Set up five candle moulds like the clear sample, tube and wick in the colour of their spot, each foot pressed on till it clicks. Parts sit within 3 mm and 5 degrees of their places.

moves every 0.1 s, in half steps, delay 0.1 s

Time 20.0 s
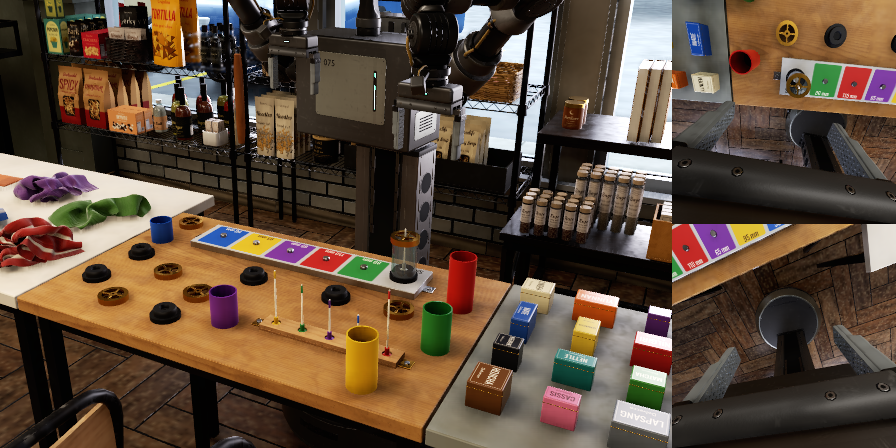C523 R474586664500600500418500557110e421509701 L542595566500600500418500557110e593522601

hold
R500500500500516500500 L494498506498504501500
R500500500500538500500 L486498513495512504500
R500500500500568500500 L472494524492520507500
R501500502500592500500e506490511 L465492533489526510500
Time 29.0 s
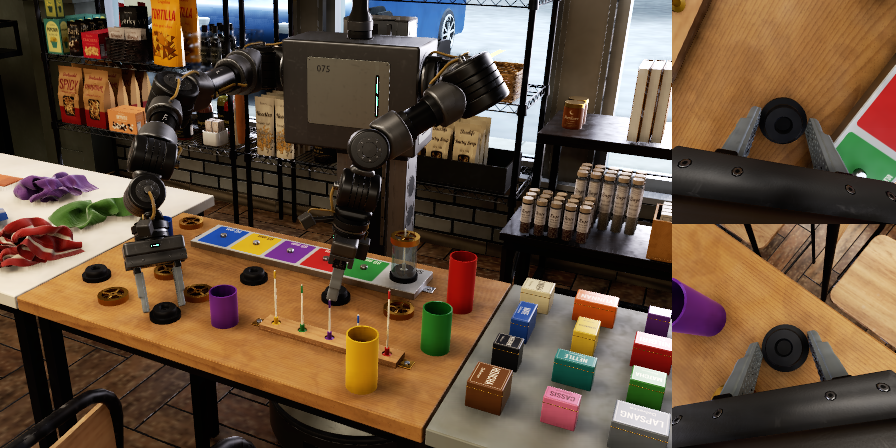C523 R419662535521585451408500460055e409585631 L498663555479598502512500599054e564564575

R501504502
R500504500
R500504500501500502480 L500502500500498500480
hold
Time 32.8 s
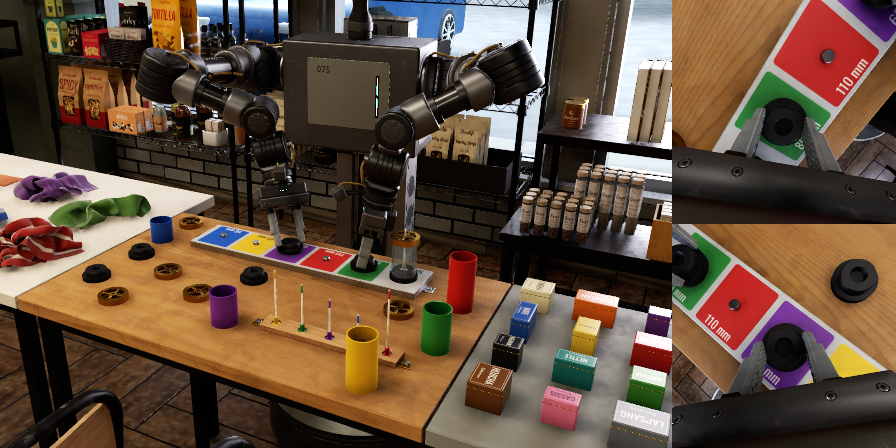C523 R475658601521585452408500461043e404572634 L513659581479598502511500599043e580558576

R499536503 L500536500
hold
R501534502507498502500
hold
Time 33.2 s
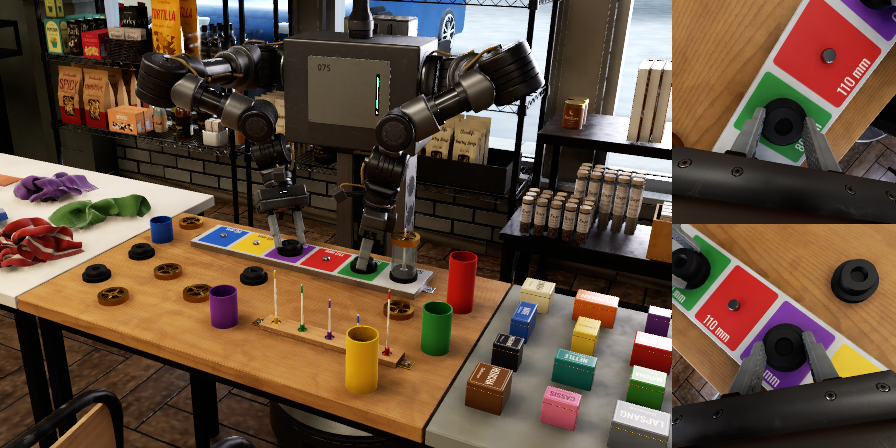C523 R475659601521583448408500461043e402575635 L513660581479598501511501599043e580560575

hold
R501516502 L500516500
R501500502e513478494 L500500500
R501496502 L501496502
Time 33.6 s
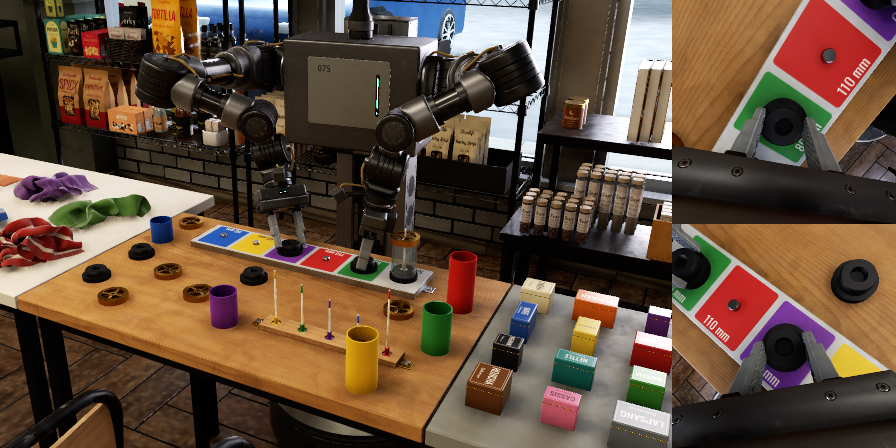C523 R475659601522583449408500461043e402575635 L513660581479598501511501599043e580560576

hold
hold
R499496503500500500513 L501496502502500499513
hold
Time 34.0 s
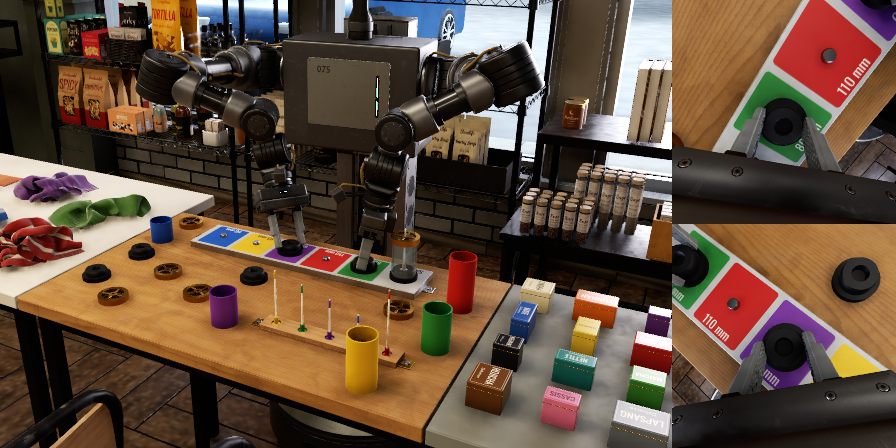C523 R475659601521585451408500460043e404572634 L513660581479598501511501599043e580559576

hold
hold
R500498500 L500500500
R500488500 L499488498
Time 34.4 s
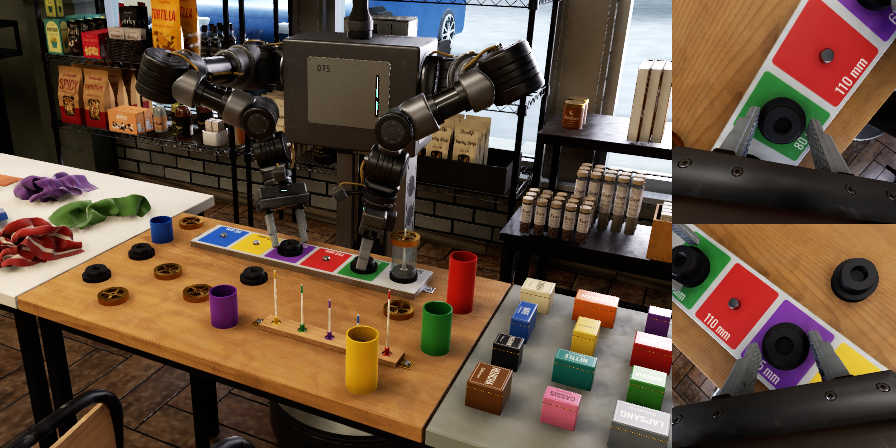C523 R474658601521585451408500460056e404572634 L513659581479598502511500599056e580559576

R500472500 L500474494500500500466
R498444501502500499500 L493464475501494502500
R493422498503500501497 L484462448500486506500
R482406496505500502500 L476462417501480510500e510486505
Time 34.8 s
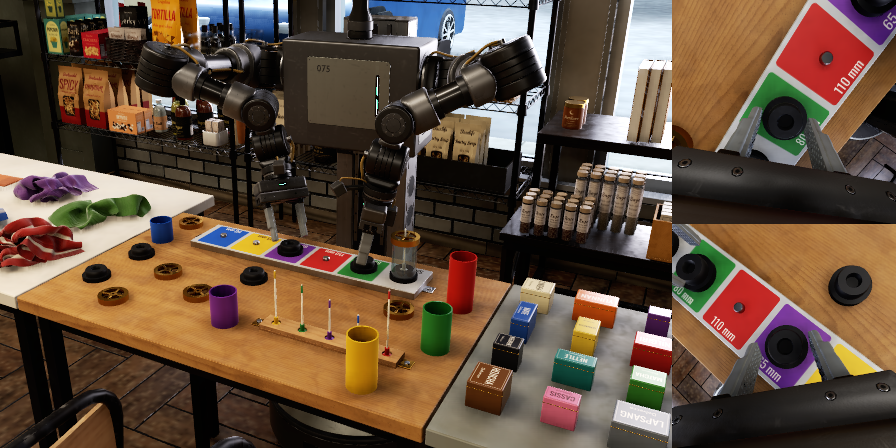C523 R474654601521585451408500460056e404567635 L513656580479598502511500599051e581556576

R468404492 L473466397501478510500e499492503
R442414486504500501500 L469466386499476511500e489498499
R421436481504500501500 L467468386498474511500e482504498
R405466476504500501500 L467472386498474511500e475508496
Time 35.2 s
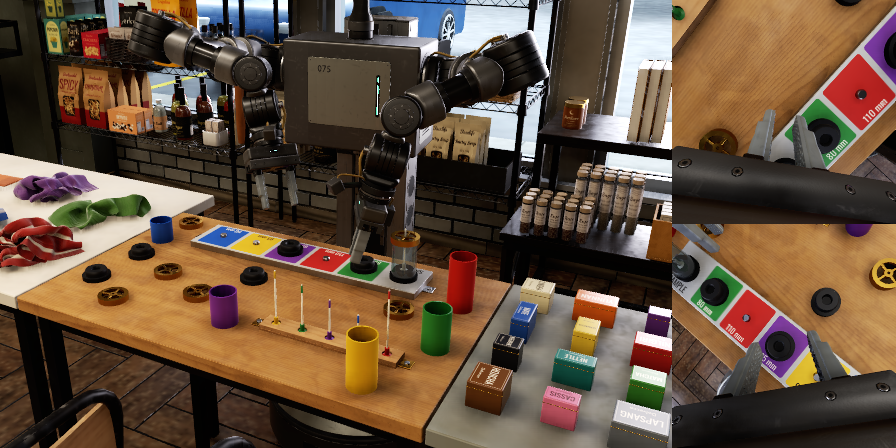C523 R470635600520586454408500460053e398551643 L508648563473596500497499600022e581554577

R396492474503500503500 L468472384498474511500e466510495
R394516475505500502500 L471474385497474510500
R396526474505500502500e448528545 L472474387495474510500
R395528473e456528543 L471478392495476510500
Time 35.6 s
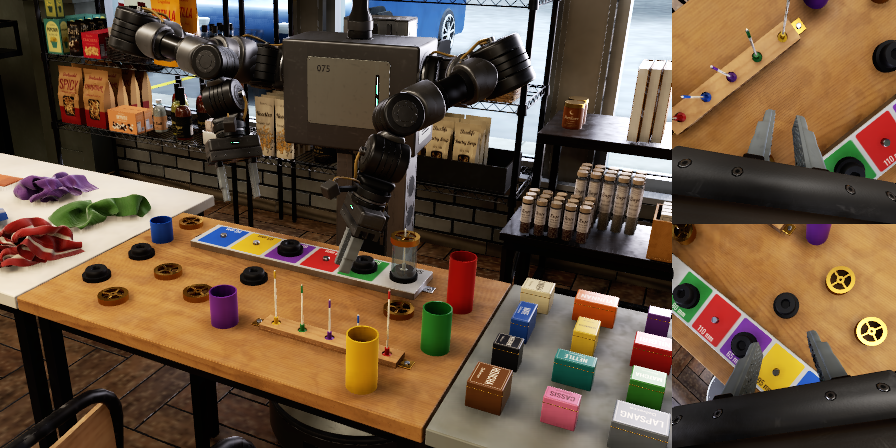C523 R447630594519588457408500460053e384552655 L501641536466594492476499597022e574556576

R396528474503500501500e462528538 L472484400495478510500
R394530475505500502500e467528533 L480494424496484506500
R396528474e475524526 L488504453497490503500
R395528473503500503500 L495504479
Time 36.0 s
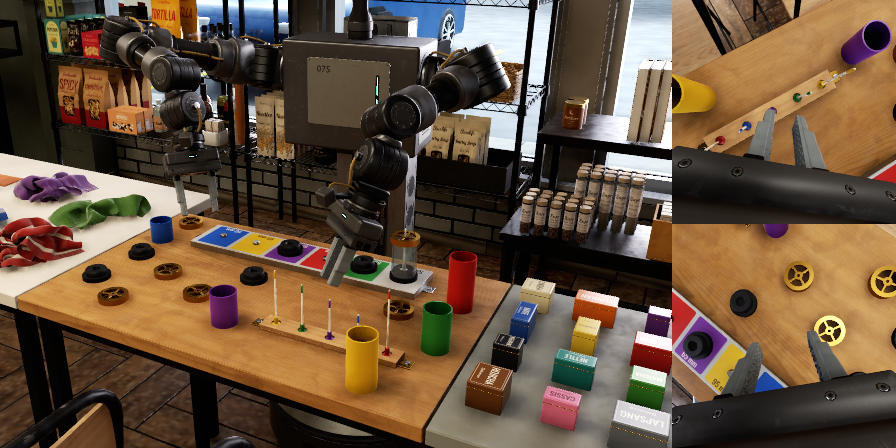C523 R428635590518589459408501460053e376558663 L496638518462591485463499593022e563561575

R394528475503502503500
R396526474503502503500 L498500501
R394530475503500503500
R396530474503500503500
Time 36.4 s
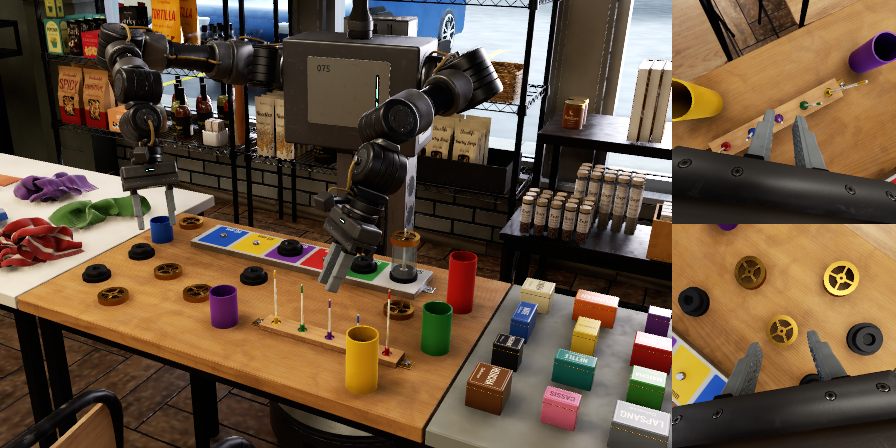C523 R404642583517591462408500460053e372563666 L496638513461591483460500592022e561562575

R398530474503500503500e509514482
R407532475503500501500e514514474
R416530478503500501500
R440528487503502501500
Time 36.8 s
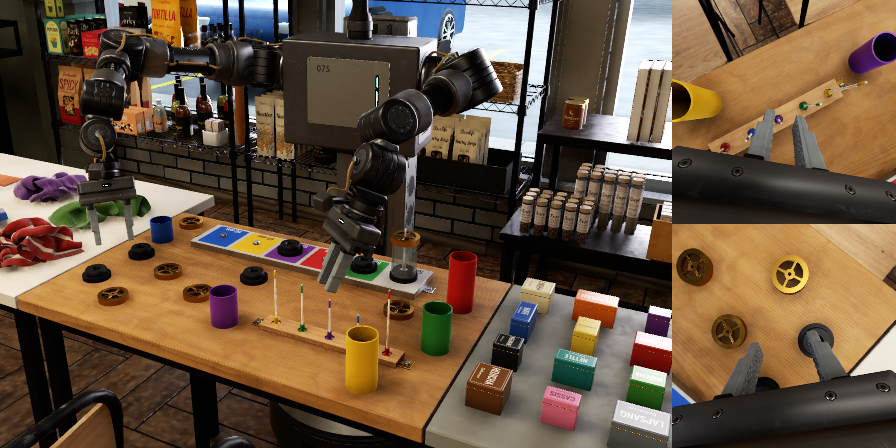C523 R383648578516592465409501460053e374566663 L495638513461591483460500592022e561562575

R466522493
R486512496
R496504499
R500500500501500502500
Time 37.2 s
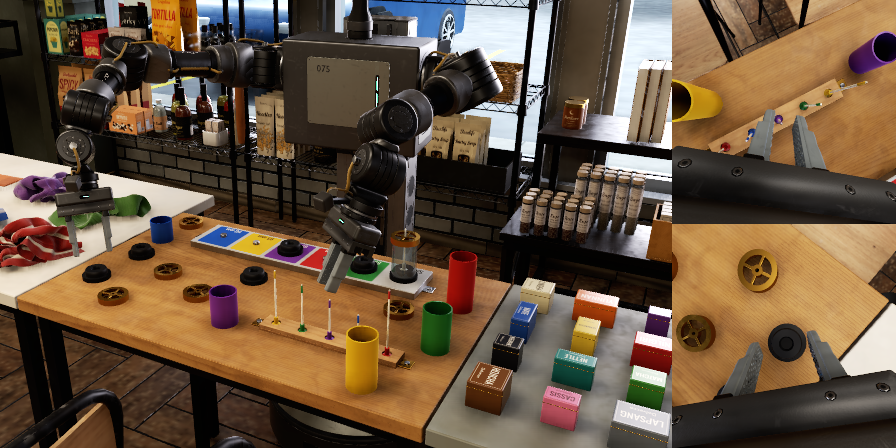C523 R374653576516593466408501460053e376570660 L495638513461591483460500592022e561562575

hold
hold
R500518500 L500516500
R502536499 L501534502
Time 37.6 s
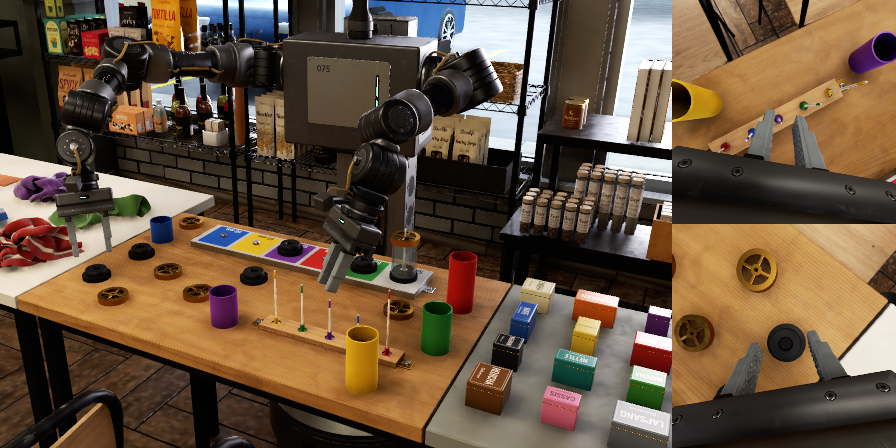C523 R374653576515593466408500460053e376570659 L495638513461591483460500592022e561562575

R502548499 L500546500
R500546500 L500544500
R500532500 L500532500
R501518502 L501518502
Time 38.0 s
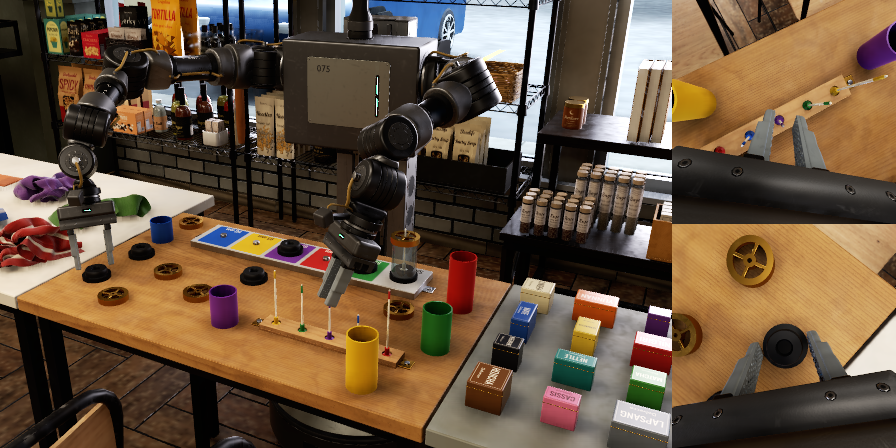C523 R374661576515593466408500460053e376575658 L495646513461591483460500592022e561567574

L501506502
R501504502
hold
R500504500500500500481 L499500498500500500478
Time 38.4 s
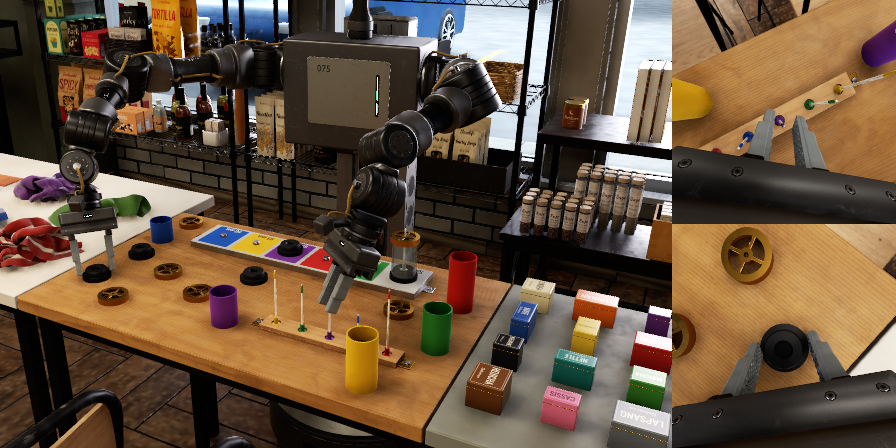C523 R374663576515593466408500460053e376576658 L495649514461591483460500592022e561569574

hold
hold
hold
hold
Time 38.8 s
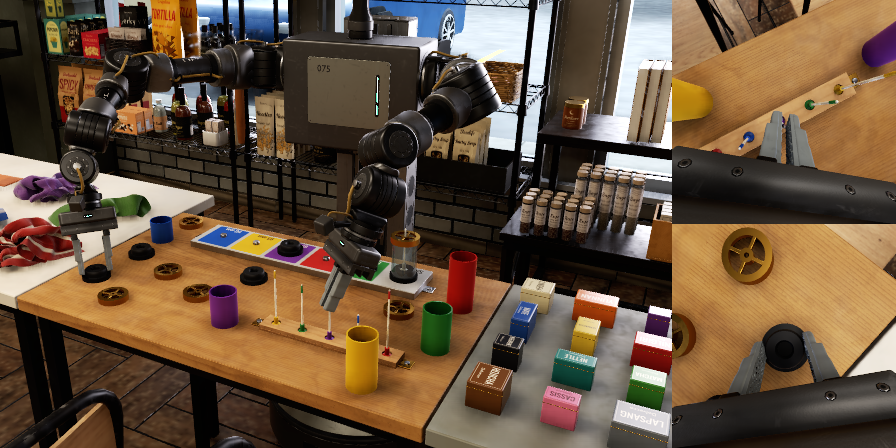C523 R375663576515593465408500460044e376576658 L495649514461591483460500592007e560569574

hold
R500502500 L500498500
R501492502 L500488500
R506480504500498500500 L498476505500502500500
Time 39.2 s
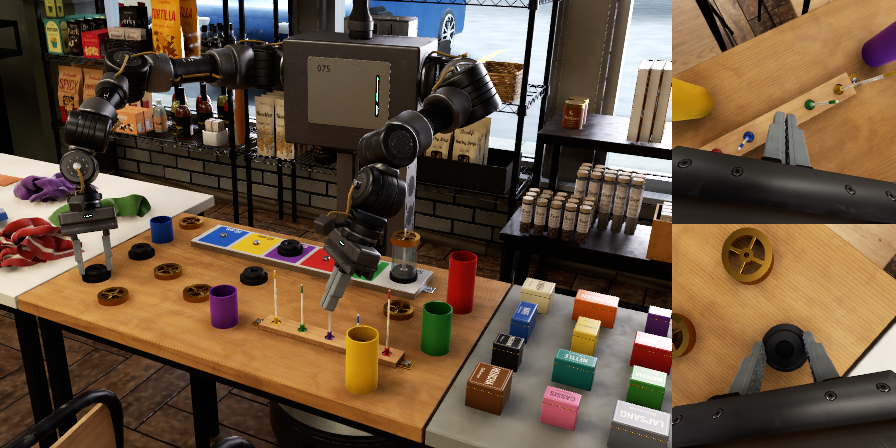C523 R375663576515593465408500460044e376576658 L495649514461591483460500592001e560569574

R531470515500492500500 L493470530500506500500
R557470529500486500500 L487470560500510500500
R579478540500482500500e483472529 L481474585500514500500e537462504
R592482547500480500500 L474480602500518500500e534464505
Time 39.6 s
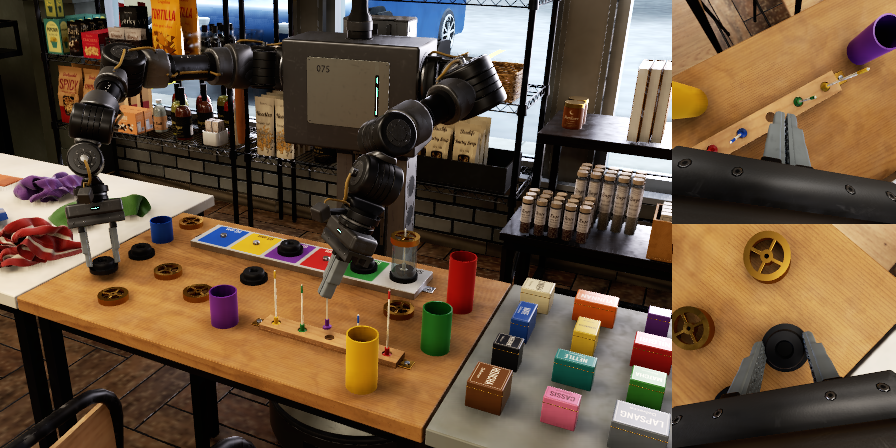C523 R378660578516593466410500457044e374573661 L494644517461591484463500593001e564564574

R598488551500478500500 L473484611502520499500e527470505
R597490553501478497500 L471488612502520499500e521476505
R594490557501478497500 L472488609501518502500e512478504
R593490561500478500500 L471488612501520502500
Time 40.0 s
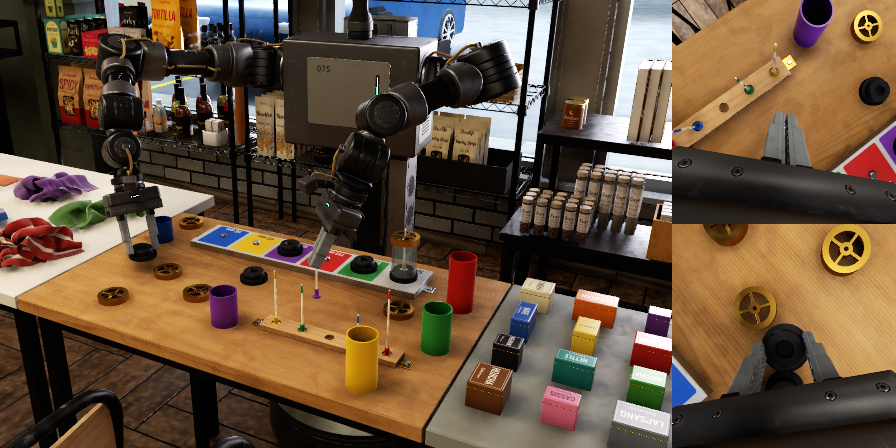C523 R399656589521593469418499443044e371569667 L488640541459591490476500597002e570558576

R589490567500478500500 L473488611502520499500
R584490573502478499500 L473490613502520499500
R579488574501478497500e494488515 L471488612500518500500
R575490578500478500500e496488512 L471488612500520500500
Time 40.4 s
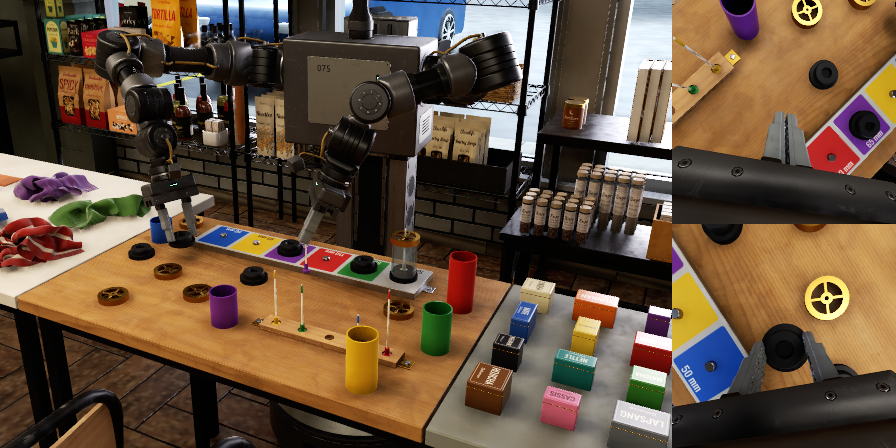C523 R417654602525593473427499431044e369567670 L483638563458591495489500599002e570554576

R569494578500480500500e497492510 L471488614502520499500e467478509
R558500571502482499500e498498505 L473492611502518499500e461480509
R540506550502488499500e500502500 L474496604500518500500e458488508
R524512528502492499500e501506497 L477500593500516500500e458492508
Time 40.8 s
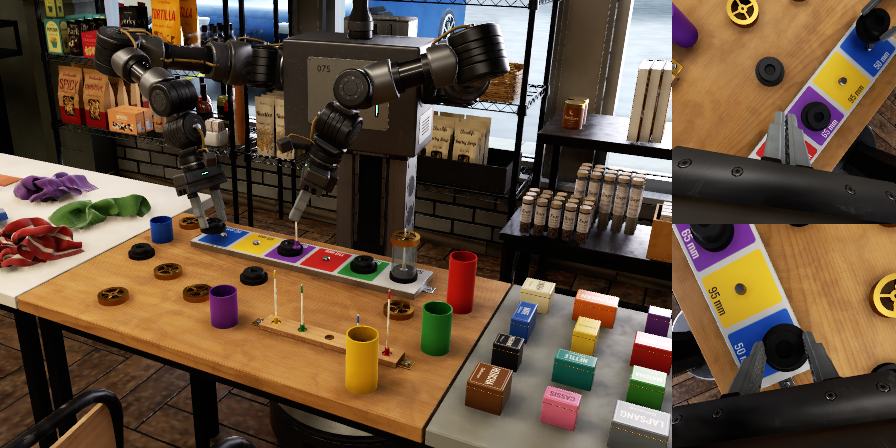C523 R432653618529593476438499422044e369565672 L477635586458591501503500600002e563550578

R510510511 L484506569502512499500e466498505
R503504503 L489508542502506499500e477504501
L496508518e489504499
L499504504501502502500e498500501
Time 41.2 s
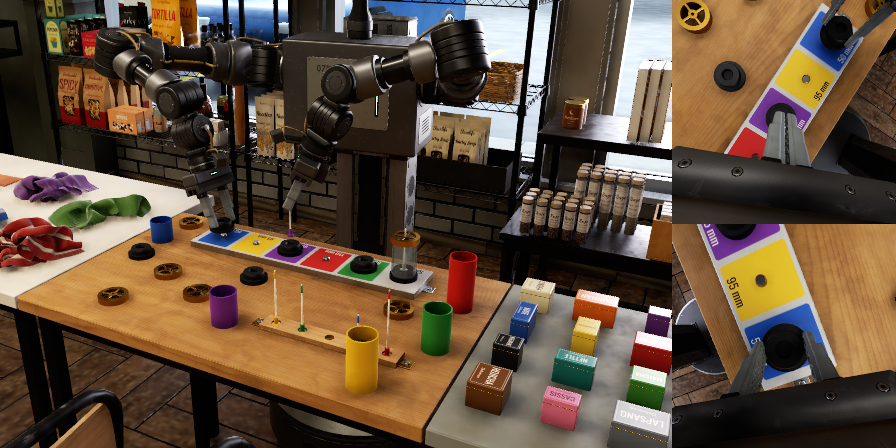C523 R435654622530593478441500420044e369566671 L473636601458591505511500599002e556550579

Le503496501
hold
hold
R502508499 L500510500
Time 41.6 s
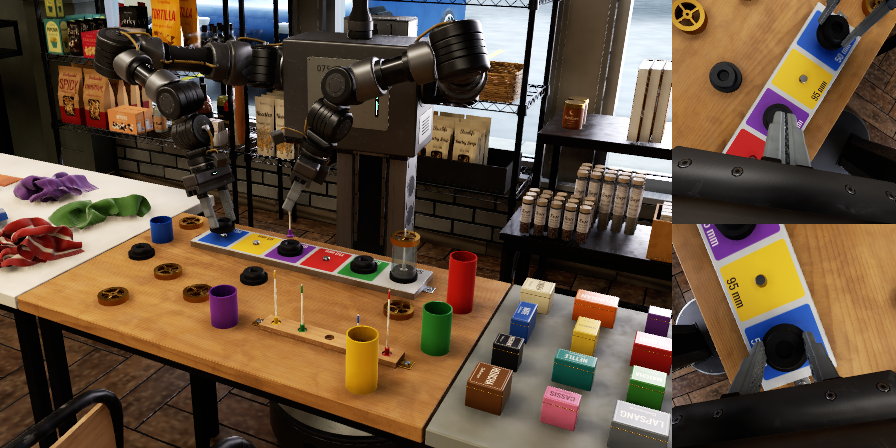C523 R435655622530593478441500420044e369566671 L473637602458591505512500599002e556549580

R504518499 L500520500
R504524499 L500524500
R502526499 L500520500
R501532502 L500516500
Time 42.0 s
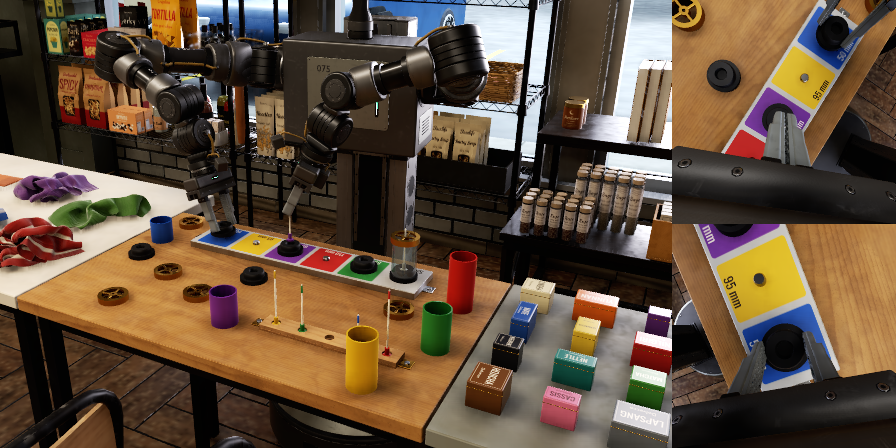C523 R435658621530593478441500420044e369568670 L473640602458590505512500599002e555552579

R501534502 L500510500
R500534500500500500500 L500506500
L499506496
hold
